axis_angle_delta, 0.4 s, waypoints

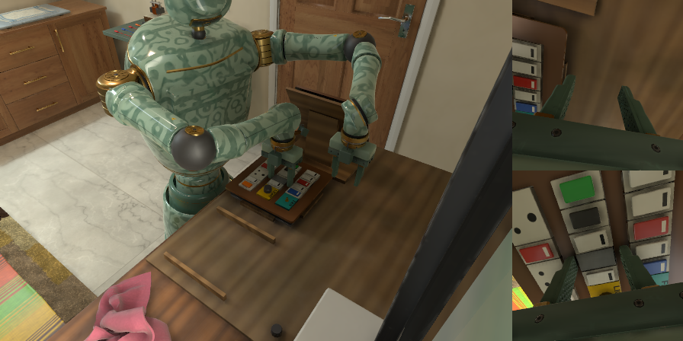R 400 58 64, 0 0 -100, 98 22 0, 56. L 556 160 111, 0 0 -100, 98 22 0, 57. Base. Camera 943 -507 740, -58 50 -64, 66 75 -1

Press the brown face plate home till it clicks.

right position: -0.1 0.0 0.2; rotation: -0.35 0.92 0.17 0.1; gripper: 5.6
left position: 0.0 0.0 0.0
base: 0.0 0.0 0.0
